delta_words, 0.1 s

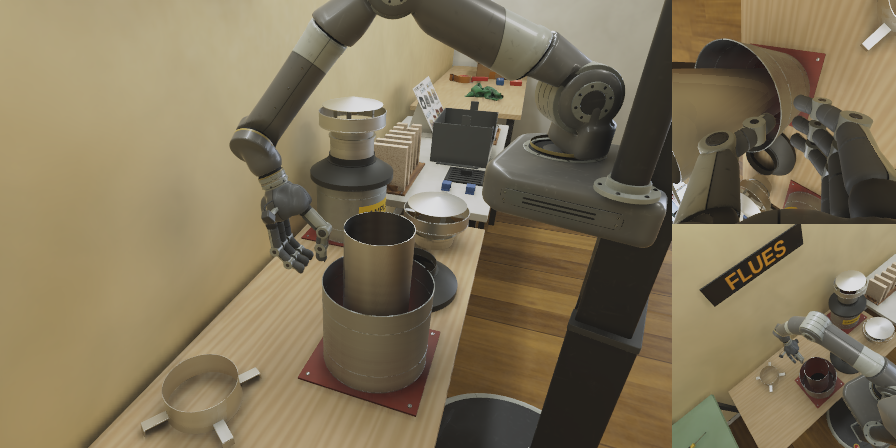R -59 534 850, 40 90 -16, -87 43 25, 22, tips 0 -24 176, 30 21 178, 0 22 178, -30 21 178. Camera 809, 0 47 88, 100 0 0

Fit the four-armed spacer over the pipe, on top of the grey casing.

R left 30 down 7 near 19 tipnear 5 cw 4 tipleft 4 close 1t500500500i500500500m500500500r500500500
